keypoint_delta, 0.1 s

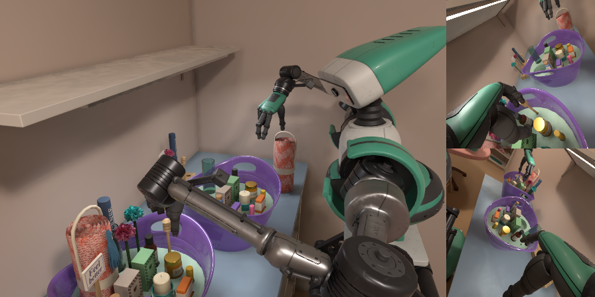R 169 389 1131, 0 100 3, -74 1 -68, 96, tips 15 -12 123, 24 106 124, 6 107 125, -10 41 66, -21 40 59. L -117 415 619, -3 98 18, 20 18 -96, 43, tips 15 -18 124, 24 -76 125, 6 -76 125, -10 -40 66, -21 -39 60. Base. Camera 684, -1 37 93, 100 2 0

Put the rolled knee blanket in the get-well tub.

R529503550487501511515501485t500500500i500499500m500500500r500500500l500500500 L500500500t500500500i500500500m500501500r500500500l500500500 B500500500
